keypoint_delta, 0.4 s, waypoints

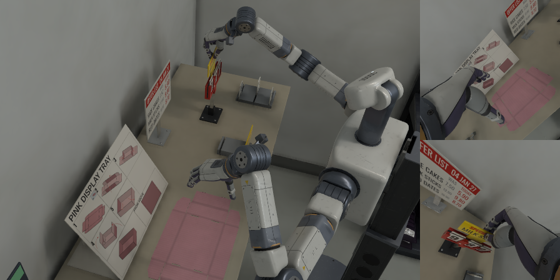R 58 1050 1526, -2 99 13, -93 -7 37, 0, tips 15 39 124, 24 52 125, 7 54 125, -11 43 56, -22 41 51. L 59 1034 851, 0 100 0, 86 0 -50, 96, tips 15 12 123, 21 -106 124, 4 -106 125, -13 -107 122, -28 -104 102. Base. Camera 2219, 3 70 71, 100 -4 0

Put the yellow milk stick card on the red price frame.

R501508504499501492499501493t503516494i497490496m498494496r500500500l501499501 L500500500 B500500500
